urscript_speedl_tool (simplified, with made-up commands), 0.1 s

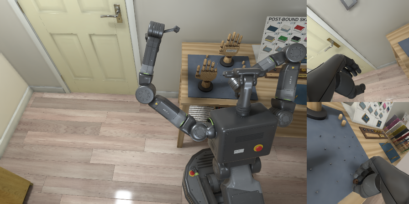R 493 1111 798, 0 100 0, 86 0 52, 12, tips 13 31 125, 21 59 126, 4 59 127, -13 69 122, -28 72 109. L -15 816 924, 0 100 0, 16 0 -99, 29, tips 15 -25 124, 21 -69 125, 4 -69 125, -12 -70 122, -28 -72 109. Base. Camera 1917, -3 83 56, 100 4 0

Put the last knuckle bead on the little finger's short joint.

right: speedl(in_tool([0.000, 0.000, 0.000, 0.00, 0.00, 0.00]), a=5)
right: rq_move(197)
right: set_thumb([-0.003, -0.036, -0.001])
right: set_index([-0.001, 0.017, 0.004])
right: set_middle([0.005, 0.010, -0.002])
right: set_ring([0.000, 0.000, 0.000])
right: set_little([0.000, 0.000, 0.000])
left: speedl(in_tool([0.000, 0.000, 0.000, 0.00, 0.00, 0.00]), a=5)
left: rq_move(178)
left: set_thumb([0.000, 0.000, 0.000])
left: set_index([0.000, 0.000, 0.000])
left: set_middle([0.000, 0.000, 0.000])
left: set_ring([0.000, 0.000, 0.000])
left: set_little([0.000, 0.000, 0.000])
set_base([0.000, 0.000, 0.00])
